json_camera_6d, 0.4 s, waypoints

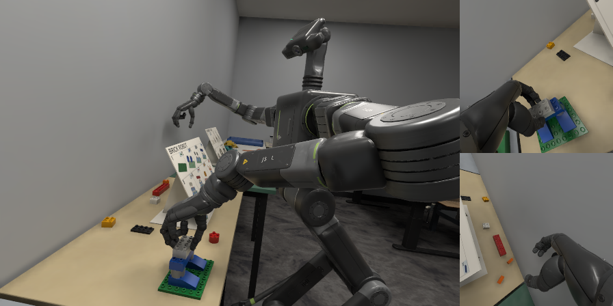R -236 -144 1193, -9 98 16, -88 -1 -48, 49, tips 15 15 124, 24 79 125, 6 79 125, -10 40 66, -21 39 59. L -108 213 544, -11 98 16, 98 13 -12, 25, tips 15 -25 124, 23 -65 125, 6 -66 124, -10 -42 56, -22 -42 51. Base. Camera 390, 10 -98 -16
{"right": {"position": [-0.236, -0.144, 1.193], "rotation": [0.471, 0.185, -0.862, -0.877, -0.007, -0.481], "gripper": 0.049, "thumb": [0.015, 0.015, 0.124], "index": [0.024, 0.079, 0.125], "middle": [0.006, 0.079, 0.125], "ring": [-0.010, 0.040, 0.066], "little": [-0.021, 0.039, 0.059]}, "left": {"position": [-0.108, 0.213, 0.544], "rotation": [0.141, -0.145, 0.979, 0.984, 0.131, -0.122], "gripper": 0.025, "thumb": [0.015, -0.025, 0.124], "index": [0.023, -0.065, 0.125], "middle": [0.006, -0.066, 0.124], "ring": [-0.010, -0.042, 0.056], "little": [-0.022, -0.042, 0.051]}, "base": [0.000, 0.000, 0.000]}

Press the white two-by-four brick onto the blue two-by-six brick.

{"right": {"position": [-0.237, -0.144, 1.193], "rotation": [0.471, 0.185, -0.862, -0.877, -0.006, -0.480], "gripper": 0.049, "thumb": [0.015, 0.015, 0.124], "index": [0.023, 0.079, 0.125], "middle": [0.006, 0.079, 0.125], "ring": [-0.010, 0.041, 0.066], "little": [-0.021, 0.039, 0.059]}, "left": {"position": [-0.107, 0.228, 0.546], "rotation": [0.140, -0.147, 0.979, 0.985, 0.118, -0.123], "gripper": 0.010, "thumb": [0.019, -0.062, 0.108], "index": [0.021, -0.046, 0.118], "middle": [0.006, -0.049, 0.117], "ring": [-0.010, -0.042, 0.056], "little": [-0.021, -0.042, 0.051]}, "base": [0.000, 0.000, 0.000]}
